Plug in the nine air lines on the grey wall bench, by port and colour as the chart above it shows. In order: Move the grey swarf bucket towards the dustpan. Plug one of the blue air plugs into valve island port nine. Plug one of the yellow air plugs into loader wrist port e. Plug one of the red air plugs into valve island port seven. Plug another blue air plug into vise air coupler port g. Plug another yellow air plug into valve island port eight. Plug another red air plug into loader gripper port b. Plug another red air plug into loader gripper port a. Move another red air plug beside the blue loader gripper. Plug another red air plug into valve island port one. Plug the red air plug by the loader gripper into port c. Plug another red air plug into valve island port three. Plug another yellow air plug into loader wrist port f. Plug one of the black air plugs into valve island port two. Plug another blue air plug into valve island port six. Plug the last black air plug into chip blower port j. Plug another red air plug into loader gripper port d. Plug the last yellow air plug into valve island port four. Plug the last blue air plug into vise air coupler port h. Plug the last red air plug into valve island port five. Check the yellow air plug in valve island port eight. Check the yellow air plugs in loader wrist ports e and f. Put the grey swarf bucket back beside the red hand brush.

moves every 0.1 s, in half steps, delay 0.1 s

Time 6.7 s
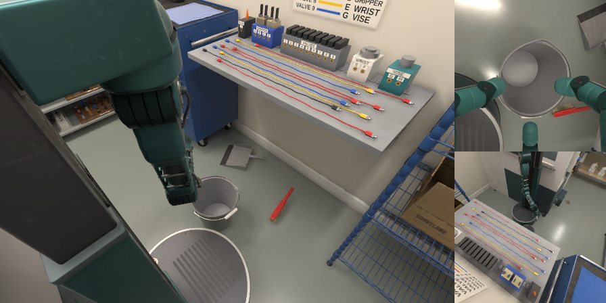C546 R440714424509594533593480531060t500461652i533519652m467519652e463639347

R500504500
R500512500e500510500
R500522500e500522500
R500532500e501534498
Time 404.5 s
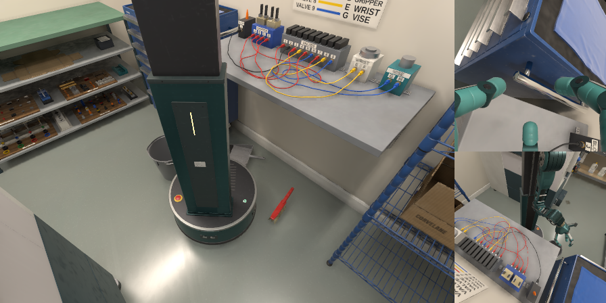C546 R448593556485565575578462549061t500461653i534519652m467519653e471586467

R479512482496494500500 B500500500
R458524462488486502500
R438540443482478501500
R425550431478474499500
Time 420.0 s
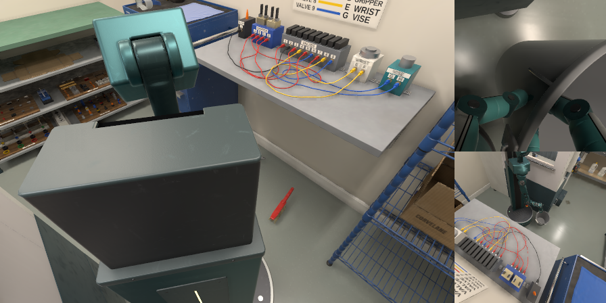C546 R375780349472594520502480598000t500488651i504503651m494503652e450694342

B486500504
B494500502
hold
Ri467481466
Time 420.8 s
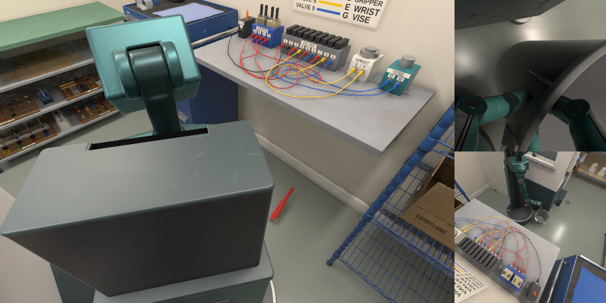C546 R376780342472594519501480598000t500488651i504502651m494503652e451694336

R517498573503522499500
R520498580504524502500t500525485
R525498587504528500500
R529500589503530499500
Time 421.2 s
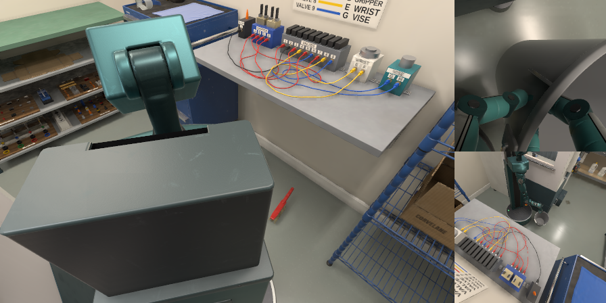C546 R379780355475594522515481597000t500488651i504502651m494503652e453695338

R536500588503530499500
R540500585504528500500
R545500583504528500500
R547500582503530499500
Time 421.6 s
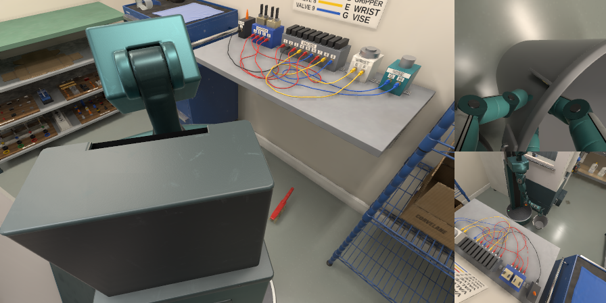C546 R387780375480594528536481591000t500488651i504502651m494503652e456695343

R552502577503530499500
R555502574503530497500
R560502572503528497500i467480465
R561502570503528499500i467480465
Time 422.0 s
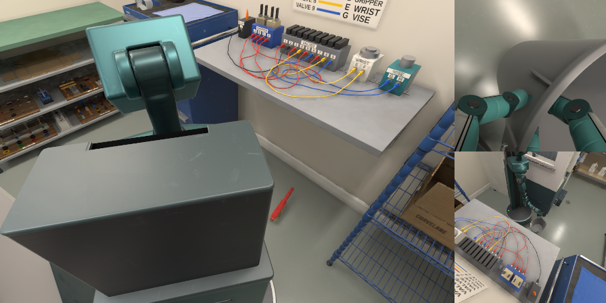C546 R398781391487594532555480581000t500488651i504502651m494503652e459695346

R565502565503530499500i467480465
R569504563501530498500i467480465m535480465
R572506560501530498500i467480465
R576506557503530499500i467480465
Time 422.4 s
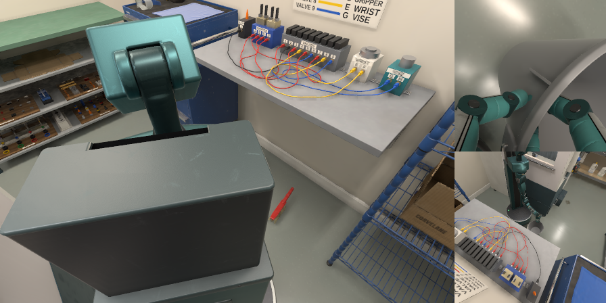C546 R410782403492594534568481570000t500488651i504502651m494503652e461695348

R578506551503530499500i467480465
R580508548501528498500i467480465
R581510544501528498500i467480465
R584514538501528498500i467480465m534480467
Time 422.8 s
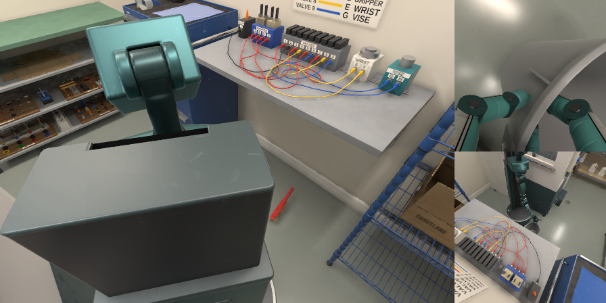C546 R426783415499594535581481555000t500488651i504502651m494503652e465695351

R578518532501528498500t500526484i469482469
R568520525501524498500
R549522517501518498500
R531524509500510500500
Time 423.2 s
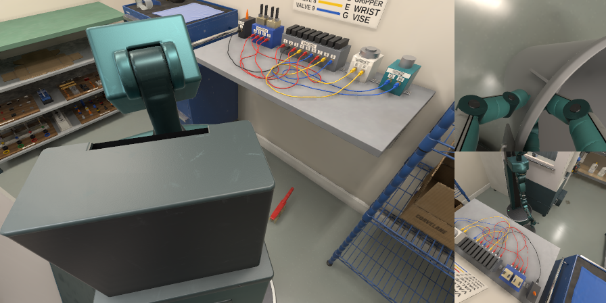C546 R442787422506594535590480539000t500488651i504502651m494503652e468694354

R514516504
R504506502501502498500
hold
hold
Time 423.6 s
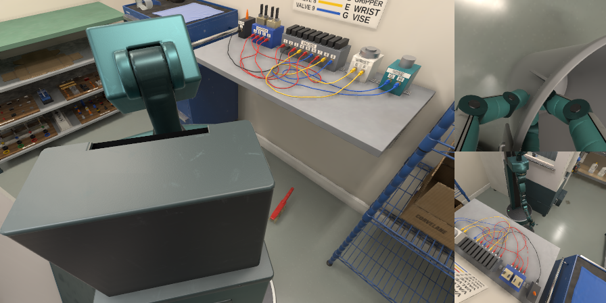C546 R446790423508594534592480534000t500488651i504502651m494503652e468693357

R500500500497500501500t500520489i475485478m527484477
Rt500507497i491495494m510494494
Rt500499500i501500500m499500500
hold
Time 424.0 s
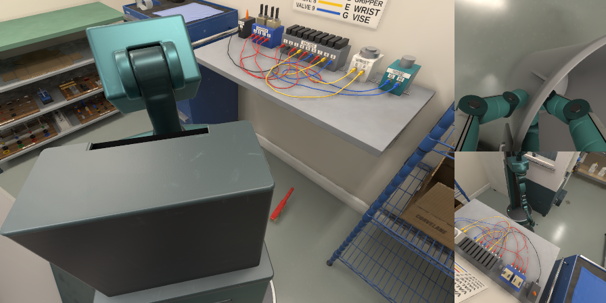C546 R446790423508594533592480534000t500488652i505503651m494503652e468693358

Rt500499499i501501499m499501499
Rt500499499i501501499m499501499
Rt500495500i506503500m495503500
Rt500487500i513507501m487508500
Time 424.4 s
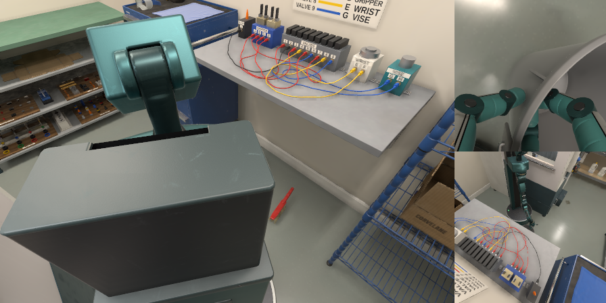C546 R446790423508594533592480534006t500485652i507504651m491505652e468693358

Rt500482500i517510501m481511499
Rt500488500i514508501m486508500
Rt500496500
Rt500502501m498501501
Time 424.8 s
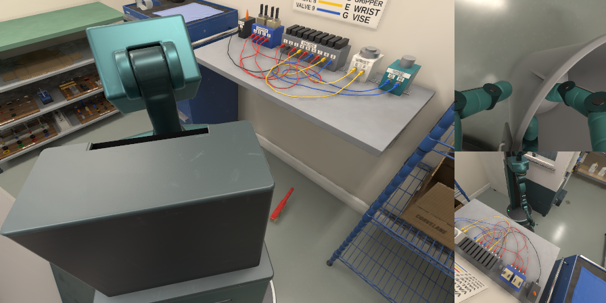C546 R446790423508594533592480534042t500468652i524514652m474515652e468693358

R500496500i502501500
R500484500
R500470500
R500450500
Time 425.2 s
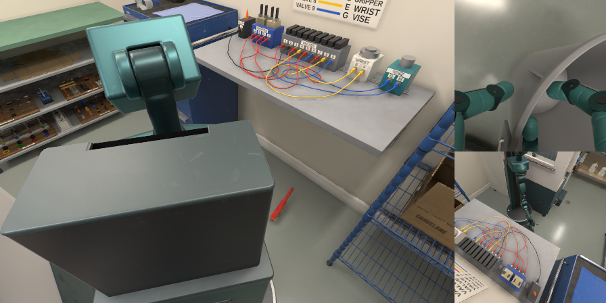C546 R446788423508594533592480534042t500471653i525515652m474515653e468693357

R500434500
R502424501
R500424500
R500450500
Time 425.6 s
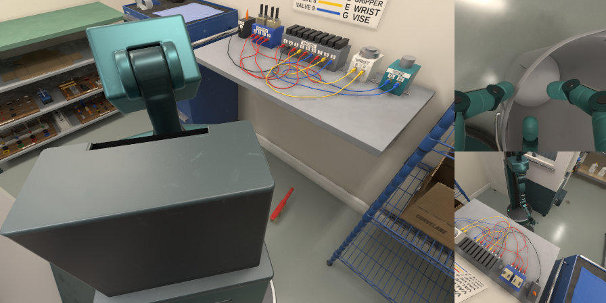C546 R446775423508594533592480534042t500471653i525515652m474515653e470696349

R500480500
hold
hold
hold
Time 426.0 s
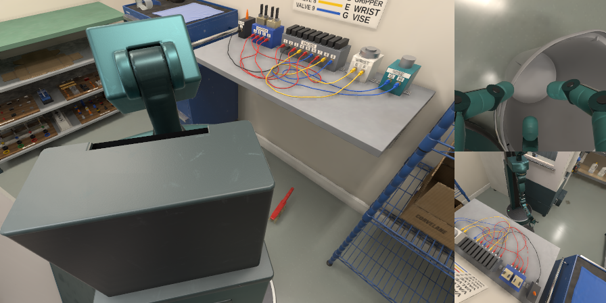C546 R446770423508594533592480534042t500471653i526515652m474515653e470696347

hold
hold
hold
hold
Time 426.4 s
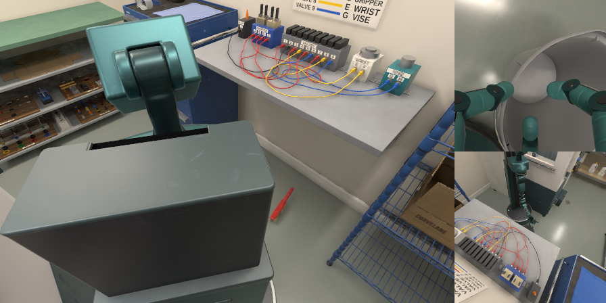C546 R446770423508594533592480534042t500471653i526515652m474515653e470696347

hold
hold
hold
hold
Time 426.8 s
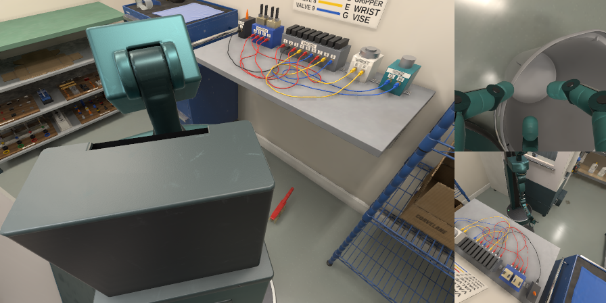C546 R446770423508594533592480534042t500471653i526515652m474515653e470696347

done
